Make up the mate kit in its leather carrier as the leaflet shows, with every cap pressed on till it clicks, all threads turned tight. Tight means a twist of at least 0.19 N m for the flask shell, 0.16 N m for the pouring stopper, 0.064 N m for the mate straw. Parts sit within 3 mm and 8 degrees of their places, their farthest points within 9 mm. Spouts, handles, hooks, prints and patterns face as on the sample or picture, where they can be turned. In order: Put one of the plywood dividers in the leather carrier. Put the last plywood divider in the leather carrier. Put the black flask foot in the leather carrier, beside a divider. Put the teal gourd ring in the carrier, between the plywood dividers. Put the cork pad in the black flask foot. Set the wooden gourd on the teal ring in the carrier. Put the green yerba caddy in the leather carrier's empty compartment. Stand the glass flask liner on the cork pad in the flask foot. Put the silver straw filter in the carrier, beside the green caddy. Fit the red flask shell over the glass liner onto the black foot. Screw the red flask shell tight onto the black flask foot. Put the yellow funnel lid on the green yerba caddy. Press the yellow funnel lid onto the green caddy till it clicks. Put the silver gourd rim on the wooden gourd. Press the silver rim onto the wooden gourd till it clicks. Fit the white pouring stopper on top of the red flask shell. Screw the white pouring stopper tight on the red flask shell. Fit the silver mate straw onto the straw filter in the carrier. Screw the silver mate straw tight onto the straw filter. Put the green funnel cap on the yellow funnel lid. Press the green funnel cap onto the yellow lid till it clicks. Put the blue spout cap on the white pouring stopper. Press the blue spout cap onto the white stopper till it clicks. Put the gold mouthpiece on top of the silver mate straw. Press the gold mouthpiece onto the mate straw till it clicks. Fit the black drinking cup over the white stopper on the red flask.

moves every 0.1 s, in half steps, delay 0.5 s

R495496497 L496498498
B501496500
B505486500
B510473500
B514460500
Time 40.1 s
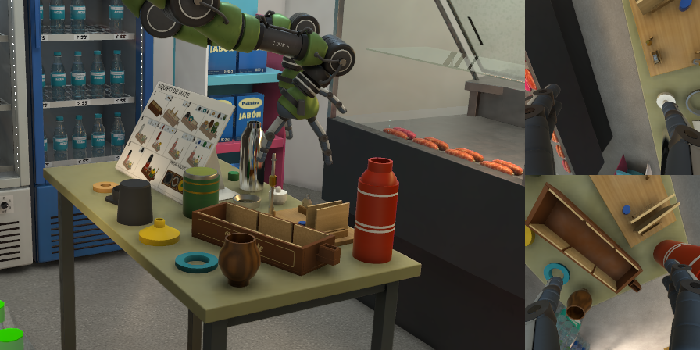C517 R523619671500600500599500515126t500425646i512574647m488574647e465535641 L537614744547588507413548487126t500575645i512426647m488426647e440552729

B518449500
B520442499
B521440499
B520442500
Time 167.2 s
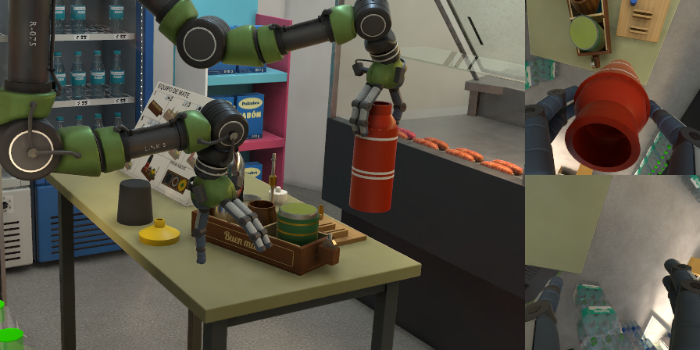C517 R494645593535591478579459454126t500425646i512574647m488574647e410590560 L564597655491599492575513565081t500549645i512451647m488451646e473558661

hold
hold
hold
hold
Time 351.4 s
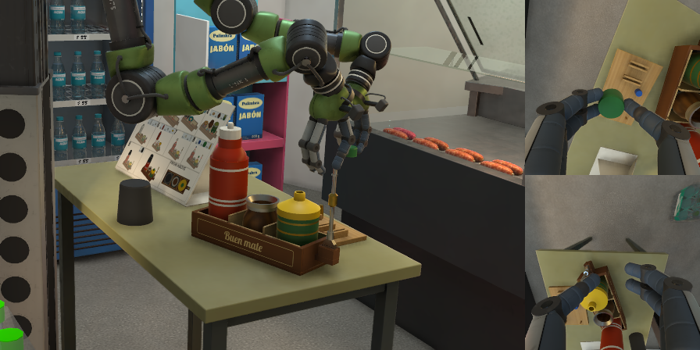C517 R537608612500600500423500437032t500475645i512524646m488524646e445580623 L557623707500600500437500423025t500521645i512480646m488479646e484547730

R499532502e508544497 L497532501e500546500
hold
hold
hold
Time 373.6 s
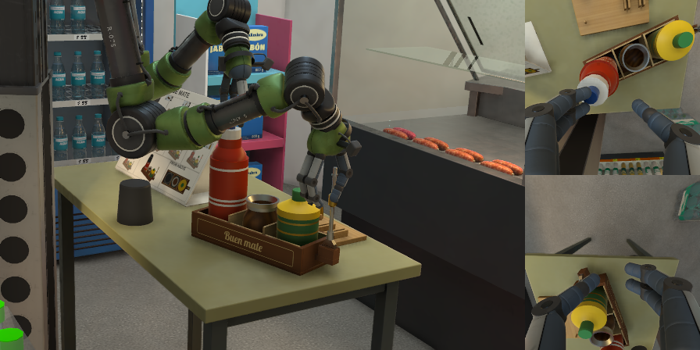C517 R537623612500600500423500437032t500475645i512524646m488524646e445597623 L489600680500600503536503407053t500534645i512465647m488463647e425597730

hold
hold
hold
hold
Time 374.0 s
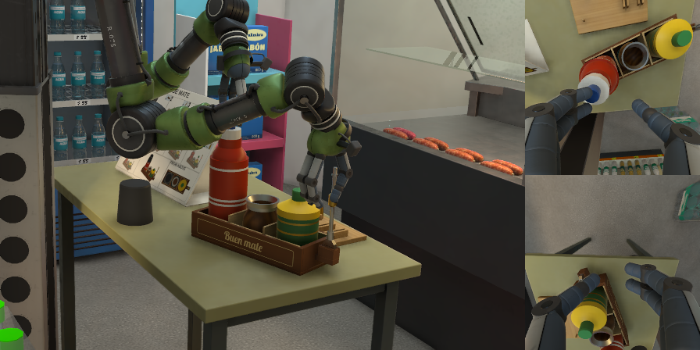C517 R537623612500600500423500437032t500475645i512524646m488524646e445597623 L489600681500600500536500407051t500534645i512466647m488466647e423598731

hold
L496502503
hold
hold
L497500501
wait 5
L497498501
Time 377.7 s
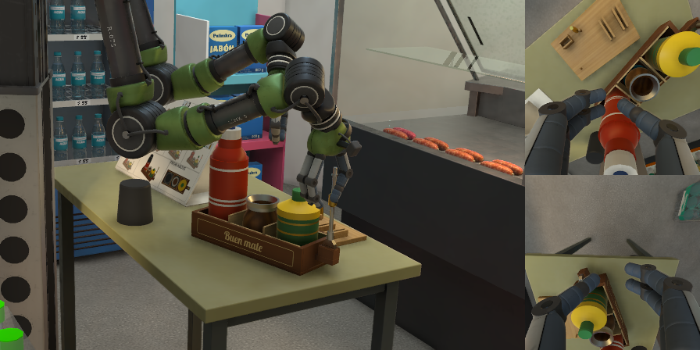C517 R537623612500600500423500437032t500475645i512524646m488524646e445597623 L515616692500600504489504401019t500518644i512482646m488482646e439594730

L554578553502548496500
L545566558502548496500
L538556559502548496500
L530546562501548498500
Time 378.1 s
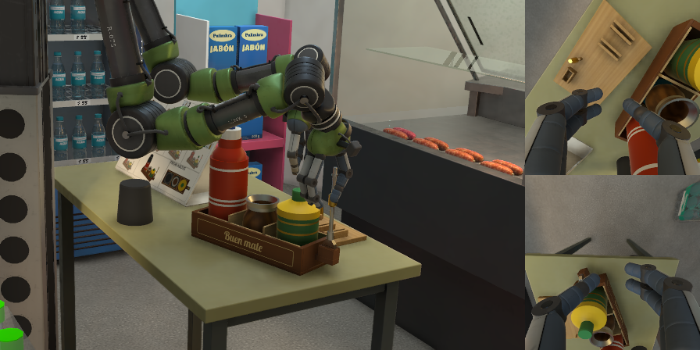C517 R537623612500600500423500437032t500475645i512524646m488524646e445597623 L528633699502600505463506407026t500522646i512479647m488479646e448591730

L522538560500548500500
L515530552500544500500
L508524542499540502500
L502518528499530502500
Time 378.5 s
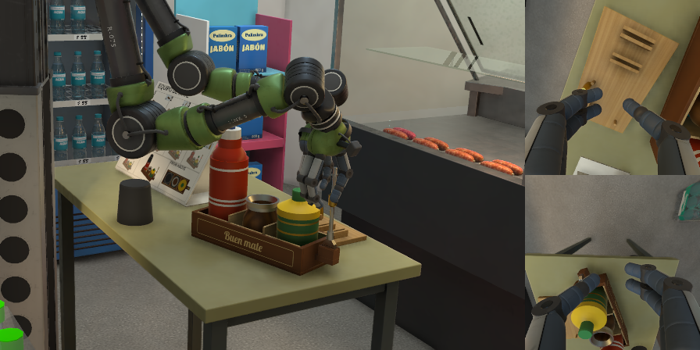C517 R537623612500600500423500437032t500475645i512524646m488524646e445597623 L538647708505600506439507421026t500522646i512479647m488479646e459586731

L499514515500520500500
L497508505500510500500
hold
hold
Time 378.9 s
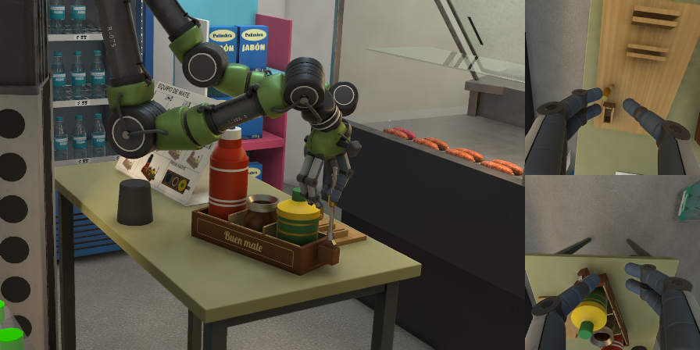C517 R537623612500600500423500437032t500475645i512524646m488524646e445597623 L542654718506600504420507441026t500522646i512479647m488479646e467580733

hold
hold
hold
L499498502
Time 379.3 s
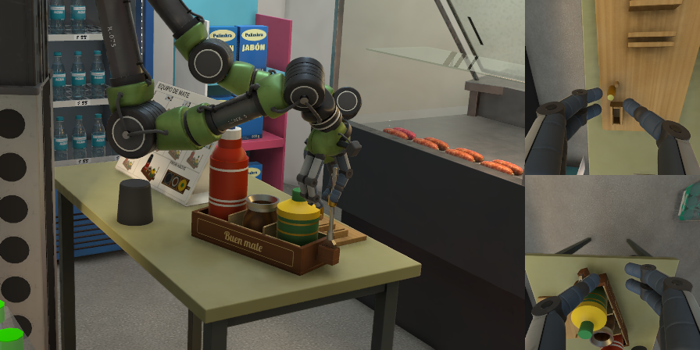C517 R537623612500600500423500437032t500475645i512524646m488524646e445597623 L542656720506600503413506451026t500522646i512479647m488479646e470578734

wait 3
L496510503503502499500
L496522503
L496536503
L496542503
L497540501
L497532501
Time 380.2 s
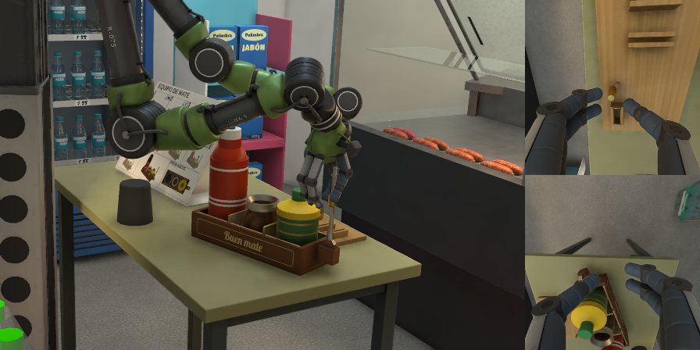C517 R537623612500600500423500437032t500475645i512524646m488524646e445597623 L543656720506600503413506451026t500522646i512479647m488479646e471578734

L497518501
hold
hold
hold
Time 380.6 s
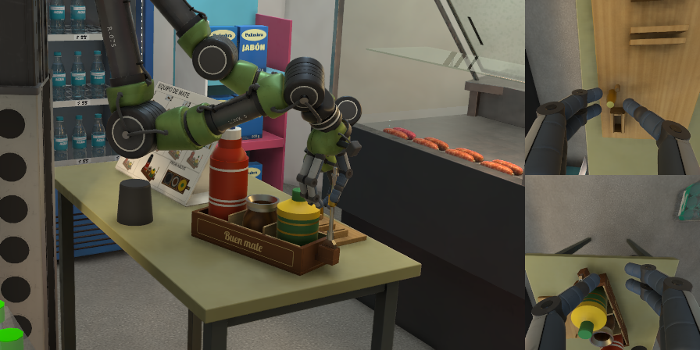C517 R537623612500600500423500437032t500475645i512524646m488524646e445597623 L542663721506600504413507452026t500522646i512479647m488479646e473576733

L497500501t500496500i500505500m500504500
Lt500495500i500506500
Lt500495500i500506500m500504500
Lt500495500i500506500m500504500
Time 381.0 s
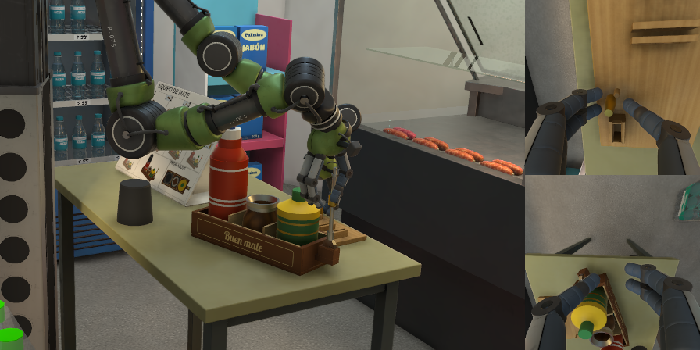C517 R537623612500600500423500437032t500475645i512524646m488524646e445597623 L542666721506600504413507451026t500522646i512479647m488479646e475573733

Lt500495500i500506500m500504500
Lt500495500i500506500m500504500
Lt500495500i500506499m500505500
Lt500495500i500506499m500505500
Lt500499500i500501500m500505500
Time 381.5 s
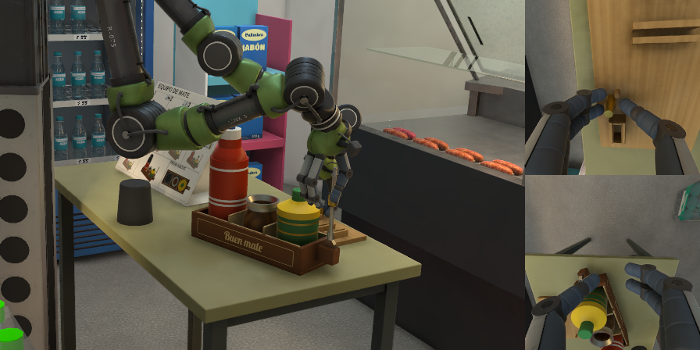C517 R537623612500600500423500437032t500475645i512524646m488524646e445597623 L542666720506600504413507451016t500517646i512485647m488483646e476573733

Lt500496498i500503499m500502499
Lt500491496i500507497m500505498
L497496501t500487494i500510495m500508496
L497482501t500490496i500508497m500507497
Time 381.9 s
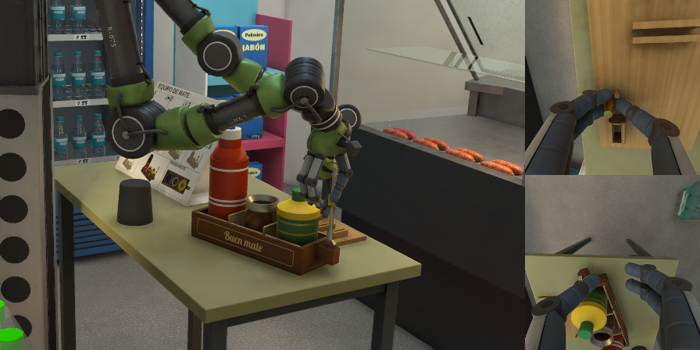C517 R537623612500600500423500437032t500475645i512524646m488524646e445597623 L542666720506600504413507451006t500512646i512491647m488488647e476573733

L497466501500498500500m500509497
L501452503500494500500i500503499m500510496
L509446504500488500500
L530450511499478502500
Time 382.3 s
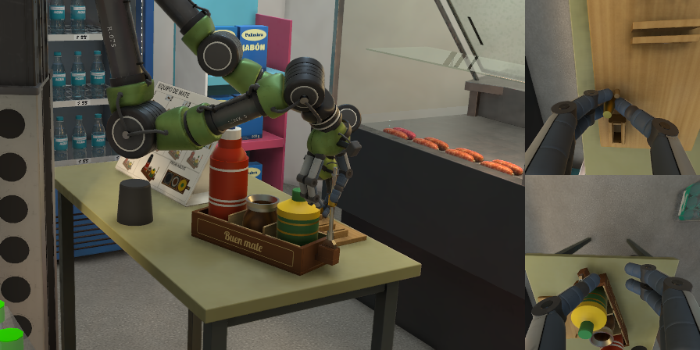C517 R537623612500600500423500437032t500475645i512524646m488524646e445597623 L542666720506600504413507451003t500511645i512492647m488489647e476573733

L550456516499468502500
L564454525496460503500
L563446531496456503500
L558430535496454503500
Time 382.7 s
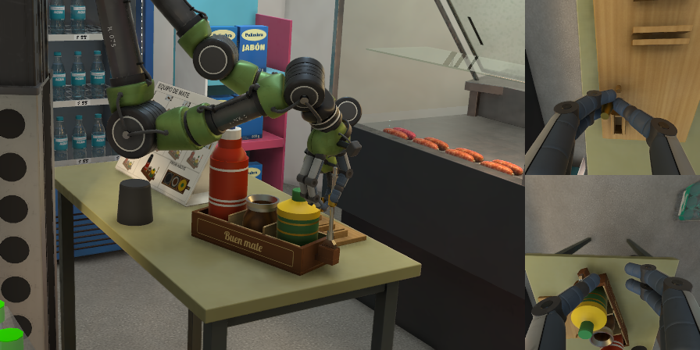C517 R537623612500600500423500437032t500475645i512524646m488524646e445597623 L543661721506600504414507450000t500508644i512496645m488488647e473576733

L550416538496454503500
L548402539495456502500
L547396541496458500500t500493497i500501499m500511495
L545410535496460500500
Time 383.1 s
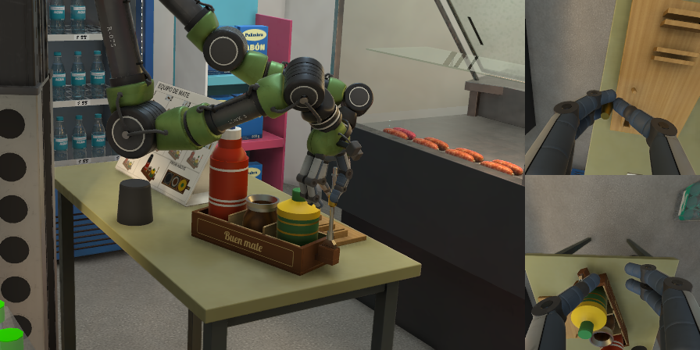C517 R537623612500600500423500437032t500475645i512524646m488524646e445597623 L551653723504600504425506435000t500508645i512496645m488488647e479570735

L541432529497466501500
L531466519497474501500
L519490511497482501500
hold
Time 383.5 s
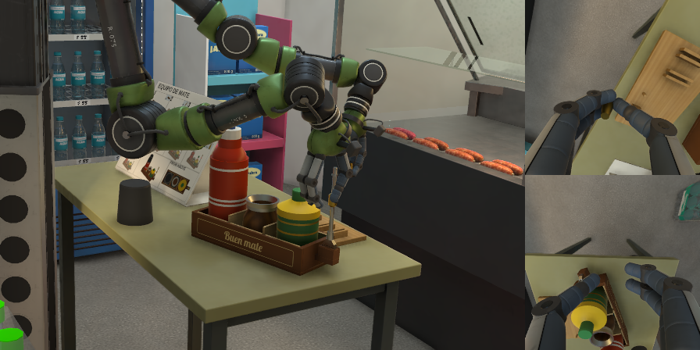C517 R537623612500600500423500437032t500475645i512524646m488524646e445597623 L561639730501600502445503417000t500508645i512496645m488488647e485563740

L501500503
hold
hold
hold
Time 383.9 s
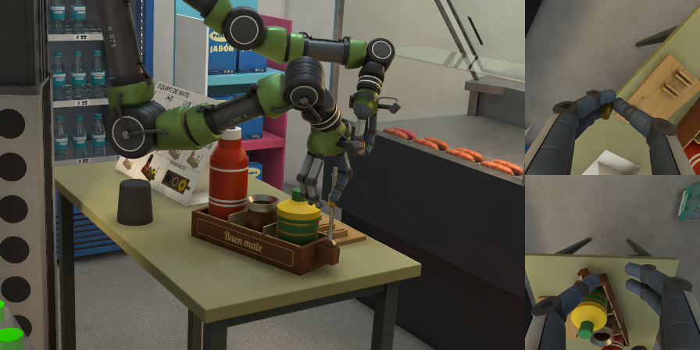C517 R537623612500600500423500437032t500475645i512524646m488524646e445597623 L568629734500600501462501408000t500508645i512496645m488488646e489558744

Li500501500m500511495
hold
L494498499
hold
hold
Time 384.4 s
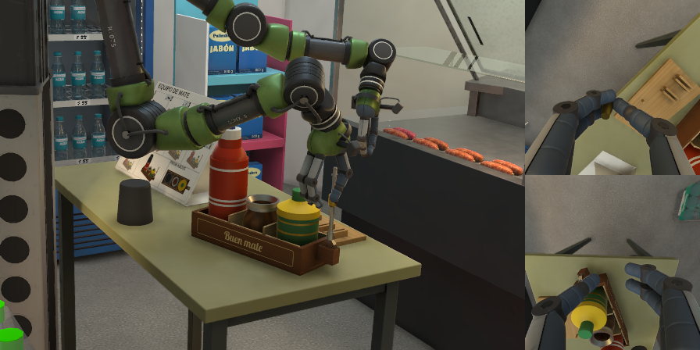C517 R537623612500600500423500437032t500475645i512524646m488524646e445597623 L569629735500600500464500407000t500508645i512496645m488488646e490556744

hold
hold
B498494500
B496484500
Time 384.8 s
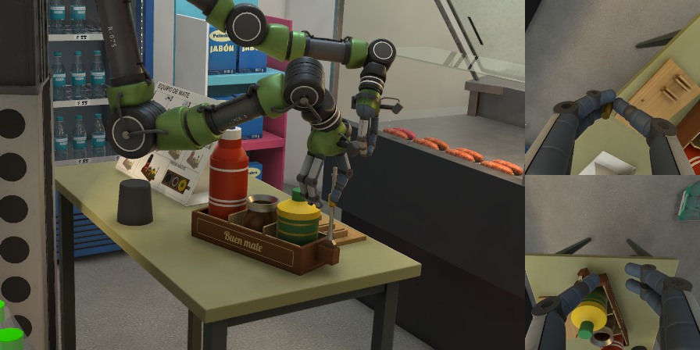C517 R537623612500600500423500437032t500475645i512524646m488524646e445597623 L569629735500600500464500407000t500508645i512496645m488488646e490556744

B492471500
B489460500
Li500500501m500512495 B487450500
B485444500
B484440500
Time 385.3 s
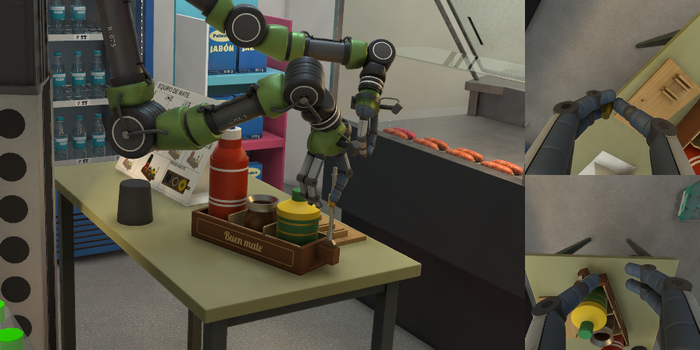C517 R537623612500600500423500437032t500475645i512524646m488524646e445597623 L569629734500600500464500407000t500508645i512496645m488488646e490557744

B483438500
B484439500
B485442500
B486448500
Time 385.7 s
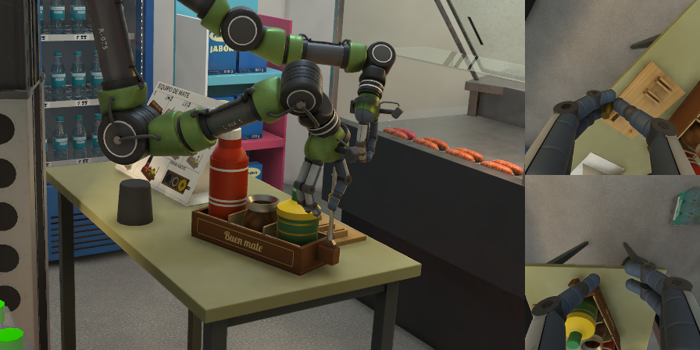C517 R535623596500600500423500437032t500475645i512524646m488524646e443597607 L567629719500600500464500407000t500508645i512496646m488489646e487557728

B488455500
B490465500
B494476500
B497488500
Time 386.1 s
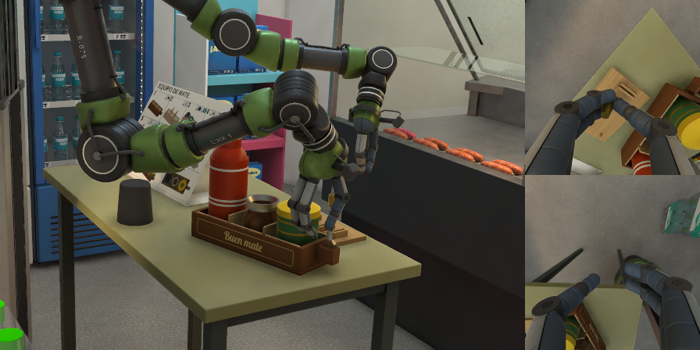C517 R532623569500600500423500437032t500475645i512524646m488524646e440597581 L564629692500600500464500407000t500508644i512495646m488489646e485557702

hold
hold
hold
hold
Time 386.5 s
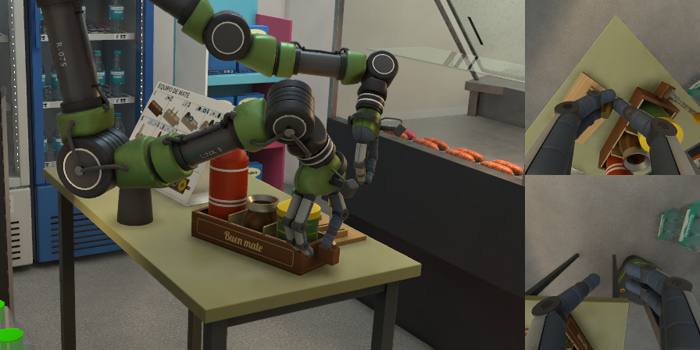C517 R529623549500600501423500437032t500475645i512524646m488524646e438597561 L561629671500600501464501407000t500508645i512495646m488489646e482557682

hold
L495480493500496500500
L492464489500492500500
R498498504 L485450468503482499500
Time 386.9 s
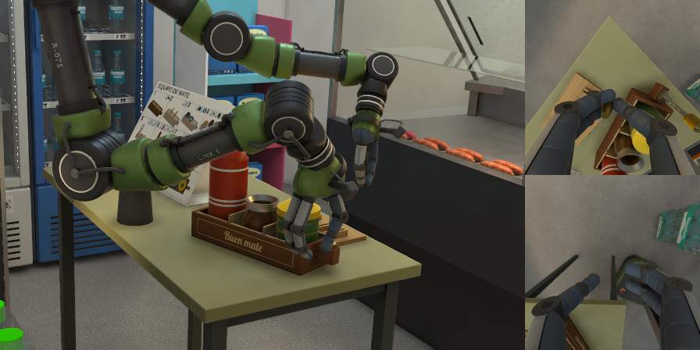C517 R529623547500600500423500437032t500475645i512524646m488524646e437597558 L561629669500600500464500407000t500508644i512495646m488489646e482556679

L475446443503474499500
L459446420505466498500i500502499m500513494
L447446407505462498500t500492497i500503499m500514494
L439442407507460499500t500491496i500504498m500515493
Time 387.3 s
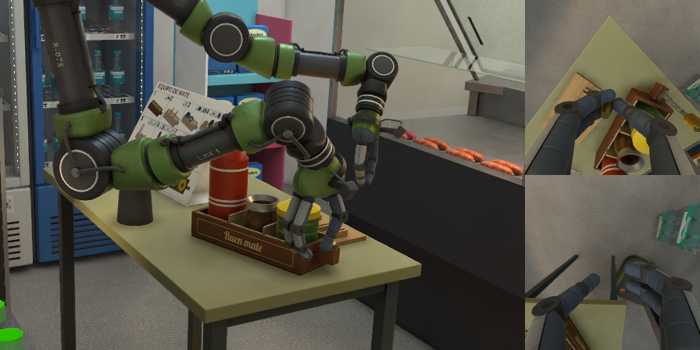C517 R529623546500600500423500437032t500475645i512524646m488524646e437597558 L561629669500600500465500406000t500508645i512495646m488489646e482557679

L436438413504462500500t500490495
L441442424504468500500
L449456437502474501500
L461480456502480501500
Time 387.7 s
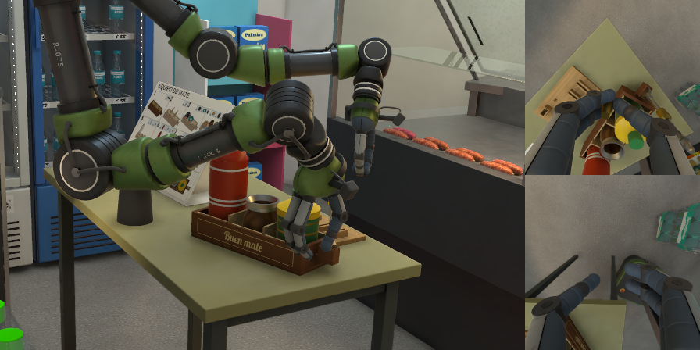C517 R529623547500600500423500437032t500475645i512524646m488524646e437597558 L559622663501600502475502403000t500508645i512495646m488489646e474567674

L476500472502486501500t500494498i500499500m500512495
L487508489502492501500
hold
L497502501m500511495
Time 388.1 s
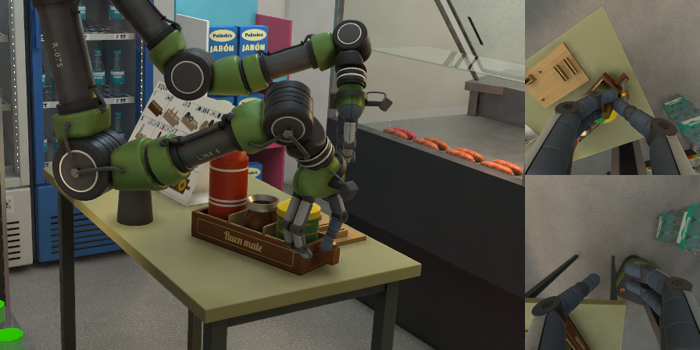C517 R529623546500600500423500437032t500475645i512524646m488524646e437597558 L548610646501600506500506400000t500508644i512496646m488489646e464577667

hold
hold
hold
hold
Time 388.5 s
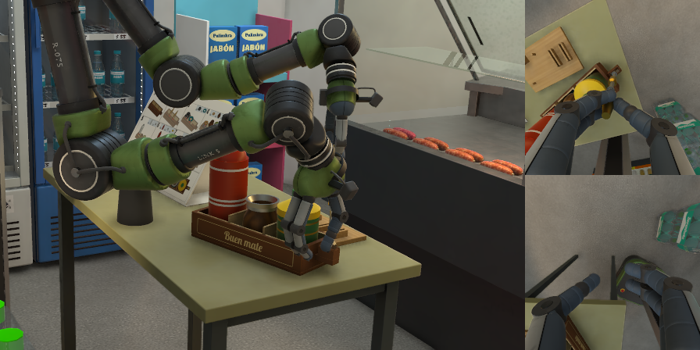C517 R529623546500600500423500437032t500475645i512524646m488524646e437597558 L543609639500600507509507401000t500509645i512496646m488489646e460580664

hold
L498498504
hold
L498498504
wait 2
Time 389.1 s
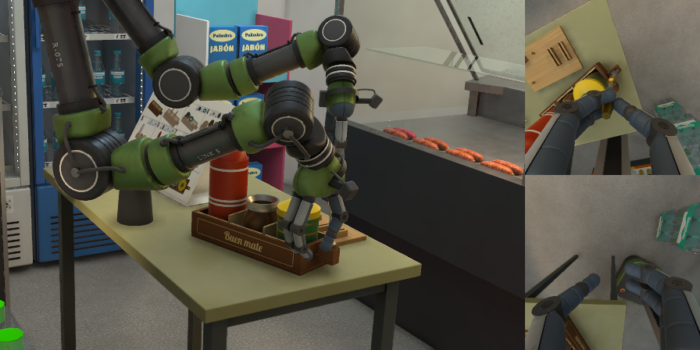C517 R529623546500600500423500437032t500475645i512524646m488524646e437597558 L543609639500600508510508401000t500509645i512496646m488489646e460580664

L500500504495500502500
L504502506490500502500
L504508506489500504500
L502510505
L500514504
L498514504
L496514503498500499500
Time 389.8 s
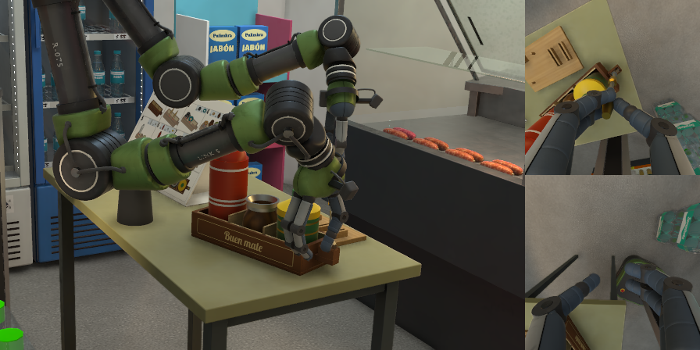C517 R529623546500600500423500437032t500475645i512524646m488524646e437597558 L543609640499600507510507401000t500509645i512496646m488489646e460580665

L496514503
L496514503
L496518503t500492497m500512495
Lt500491496i500501500m500513494
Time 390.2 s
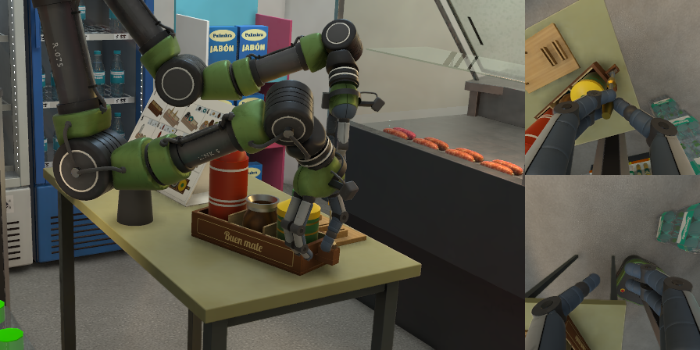C517 R529623546500600500423500437032t500475645i512524646m488524646e437597558 L544611640498600502509503400000t500508645i512496646m488489646e461579666

Lt500489495i500502500m500514494
hold
Lm500513495
hold
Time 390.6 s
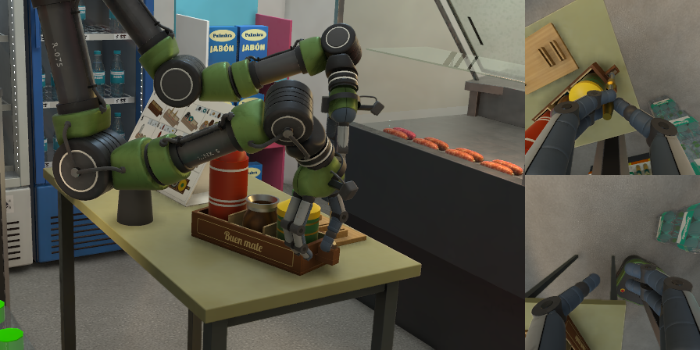C517 R529623546500600500423500437032t500475645i512524646m488524646e437597558 L544613641498600502509502400000t500509645i512496645m488489645e460580666

hold
L496498500
L496490500
L496482500
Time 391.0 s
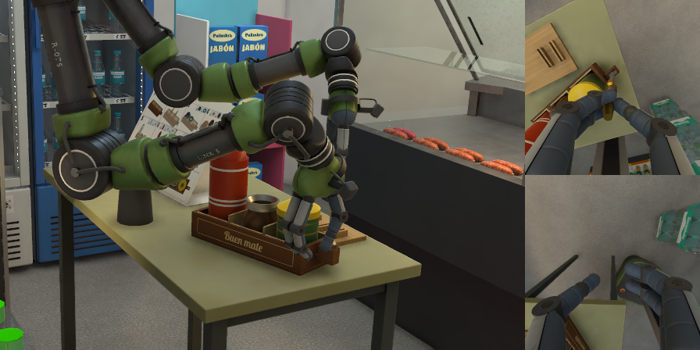C517 R529623546500600500423500437032t500475645i512524646m488524646e438597558 L544614641498600502510502400000t500508645i512497645m488490645e460580666

L497478501t500492497i500500499
L497480501t500494498i500499500m500512495
hold
Lm500511495
hold
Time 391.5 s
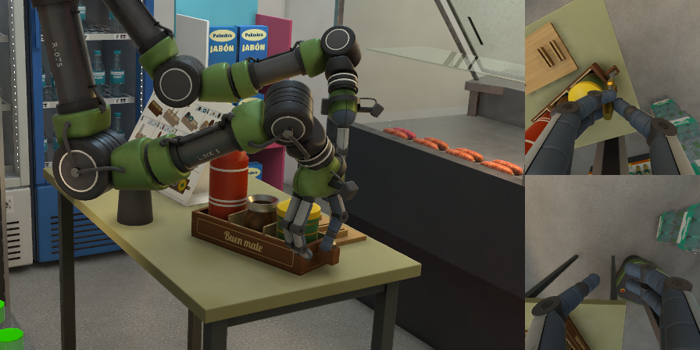C517 R529623546500600500423500437032t500475645i512524646m488524646e438597558 L544614641498600502510502400000t500508645i512496646m488489646e460580666

hold
L497502501
L497506501
L497512501502500501500
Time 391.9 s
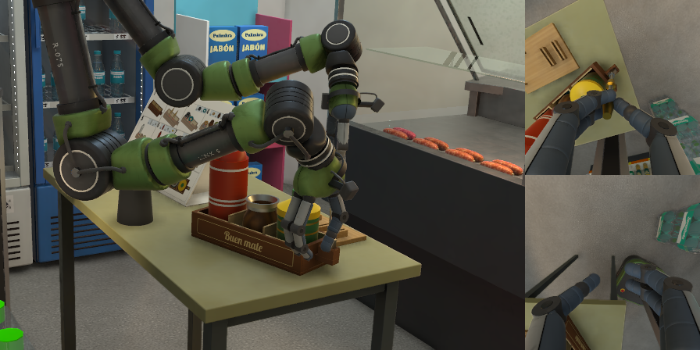C517 R529623546500600500423500437032t500475645i512524646m488524646e437597558 L544611640498600502510502400000t500509645i512496646m488489646e460579666

L497516501
L497516501502500501500
L497512501502500501500
L497506501
Lt500492496m500512495
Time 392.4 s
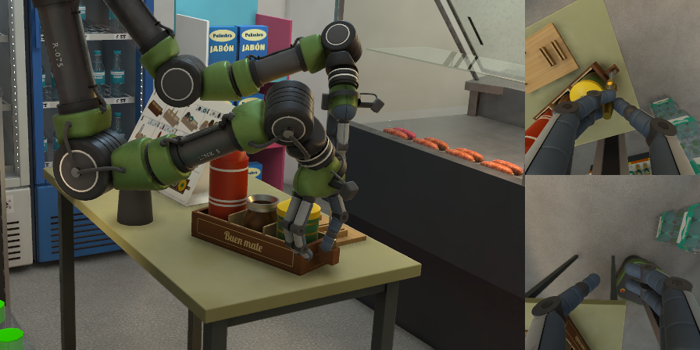C517 R529623546500600500423500437032t500475645i512524646m488524646e437597558 L544612640498600502510502400000t500509645i512496646m488489646e460580666

L497504501t500490496i500501500m500513495
Lt500489495i500502499m500514494
hold
hold
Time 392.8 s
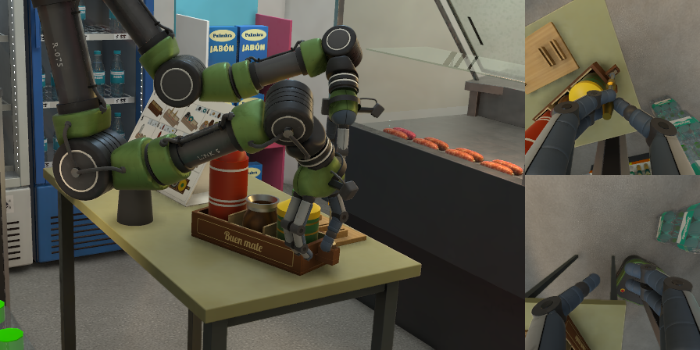C517 R529623546500600500423500437032t500475645i512524646m488524646e437597558 L544614640497600503509503400000t500509645i512496646m488489646e460580666

Lt500495498i500501500m500507497
Lt500501500i500500501m500501500
Lt500502500i500498500m500499500
Lt500503500i500497500m500498500
Lt500503500i500495500m500496500
Lt500507500i500488501m500493500
Li500486501m500492500
Li500487501m500493500
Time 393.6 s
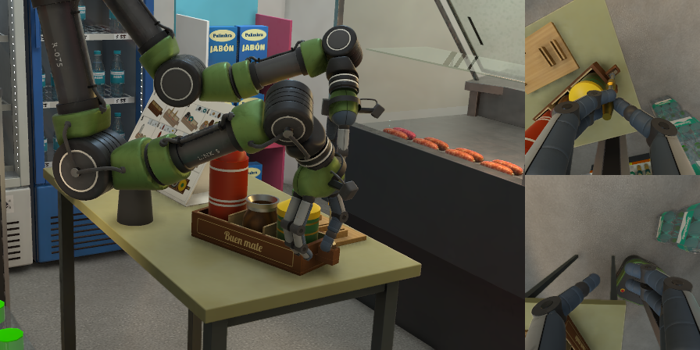C517 R529623546500600500423500437032t500475645i512524646m488524646e438597558 L544614640497600503509503401000t500509645i512496646m488488646e460579666

Li500493501m500497501
Li500500501m500502501
Lt500501501m500505501
hold
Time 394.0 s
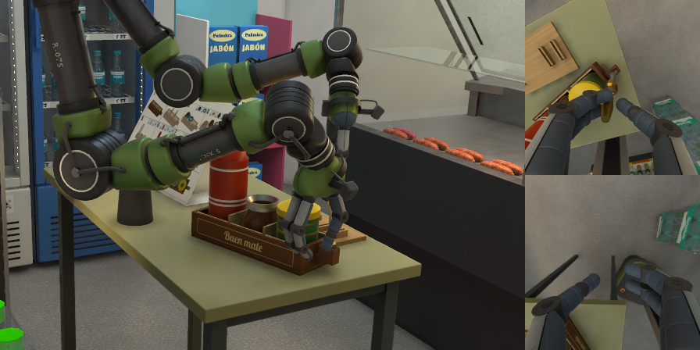C517 R529623546500600500423500437032t500475645i512524646m488524646e438597558 L544615640497600503509503401012t500515645i512489645m488483646e460580666

Lm500503500
Li500501500
hold
hold
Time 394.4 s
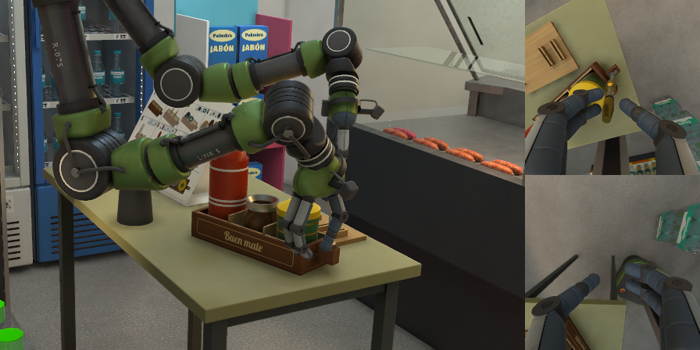C517 R529623546500600500423500437032t500475645i512524646m488524646e437597558 L544615640497600503509503401021t500517645i512480647m488478647e460580666

L494508504497500496500t500504500i500496500m500496500
L493520505494498495500
L492540507
L493556505497500496500
L496564503
L497564501
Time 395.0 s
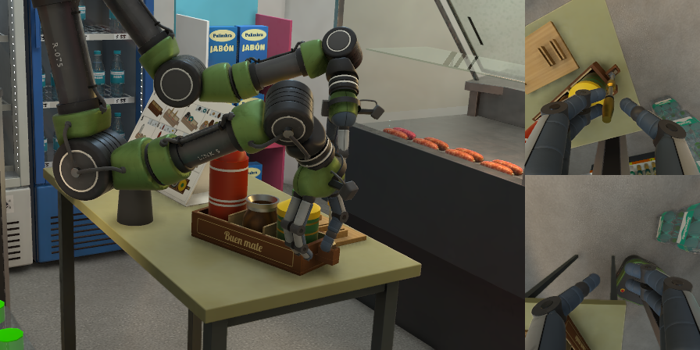C517 R529623546500600500423500437032t500475645i512524646m488524646e437597558 L544615640497600503509503401019t500519646i512483647m488483647e460580666

L497554501
L497538501498500499500
L497520501
L497508501
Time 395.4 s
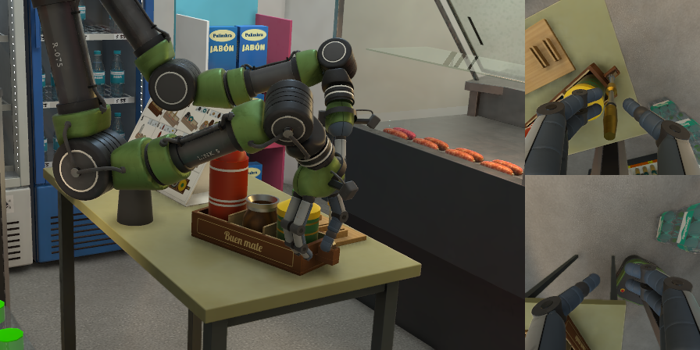C517 R529623546500600500423500437032t500475645i512524646m488524646e437597558 L543622641499600500510501401026t500522646i512479647m488479647e457582667

hold
hold
hold
Lt500494500i500506500m500506500
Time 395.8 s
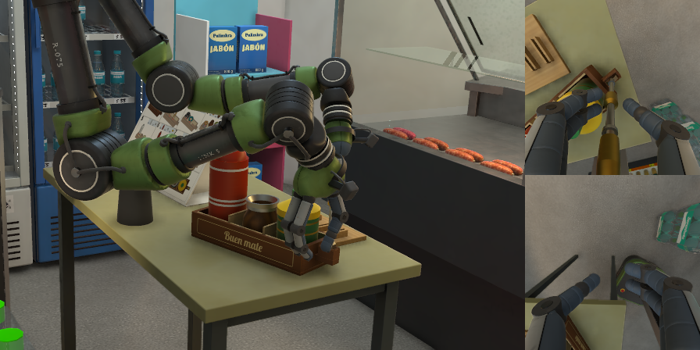C517 R529623546500600500423500437032t500475645i512524646m488524646e437597558 L543631641499600500510500400026t500522646i512479647m488479647e456583667

hold
Lt500495500i500506500
Lt500494497i500505498m500505498
L497502501t500499500i500501500m500501500
L497506501
L497510501
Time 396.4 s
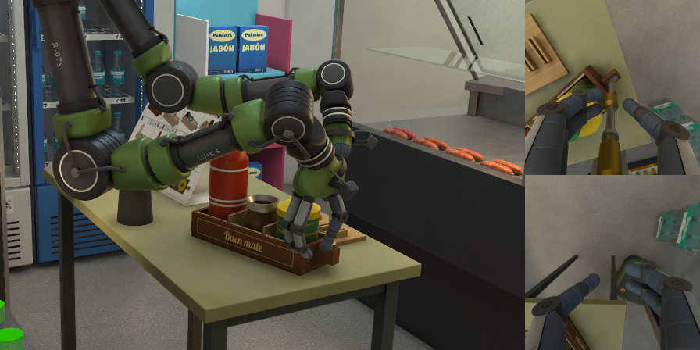C517 R529623546500600500423500437032t500475645i512524646m488524646e437597558 L543631641500600500510500400024t500521646i512480647m488480647e455583667

L497514501
L495518502
L495522502
L494526504
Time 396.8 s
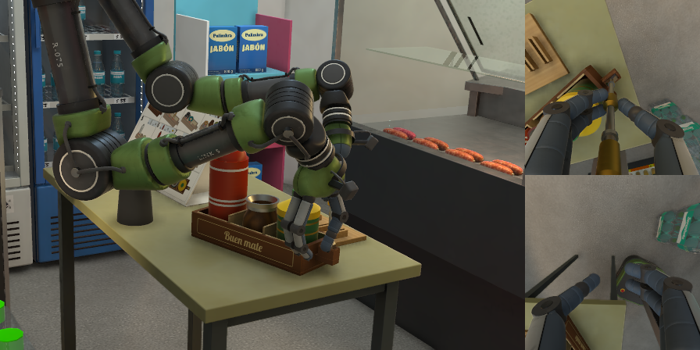C517 R529623546500600500423500437032t500475645i512524646m488524646e437597558 L543631641500600500510500400012t500515645i512486646m488486646e455583667

L494528504m500502499
L492532503i500501499
L492536503i500502499
L490542502m500503499
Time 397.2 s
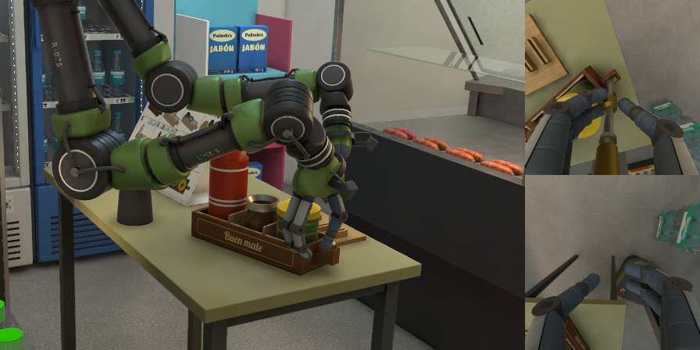C517 R529623546500600500423500437032t500475645i512524646m488524646e437597558 L543632641500600500510500400014t500516646i512485647m488485647e455583667

L489546504
L489548504m500504499
hold
hold
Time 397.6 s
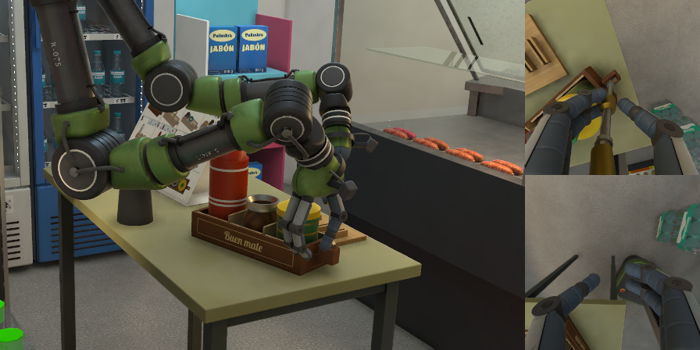C517 R529623546500600500423500437032t500475645i512524646m488524646e438597558 L543633641501600500510500400015t500516646i512484647m488484647e456583667

hold
Li500500501
hold
hold
